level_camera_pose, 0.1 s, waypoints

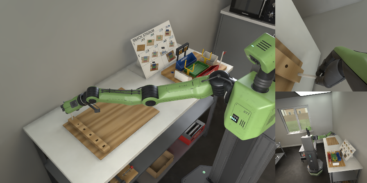R -376 946 942, -35 75 57, -86 -1 -52, 2, tips 15 36 125, 21 52 126, 3 54 126, -12 60 121. Base. Camera 1917, 0 65 76, 100 0 0
R406736486465575557414499448002t500500500i500500500m500500500r500500500 B500500500

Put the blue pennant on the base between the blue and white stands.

R406736486466574558414500449000t501508497i499493498m501498498r499499500
